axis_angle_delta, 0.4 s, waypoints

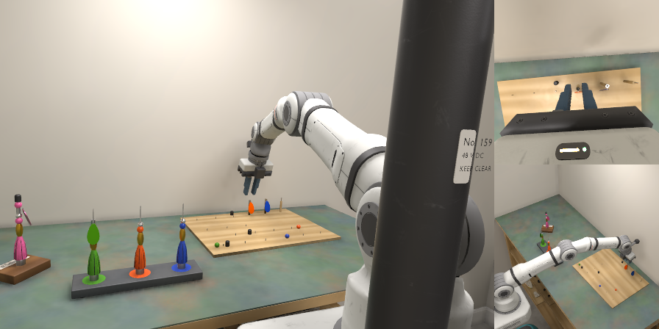R 871 -108 97, 33 3 -94, 8 -100 -1, 20. Base. Camera -245 342 376, 92 -36 -15, -35 -93 6

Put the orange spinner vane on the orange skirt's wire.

position: 0.2 -0.1 -2.9; rotation: -0.42 -0.90 -0.12 0.4
base: 0.0 0.0 0.0
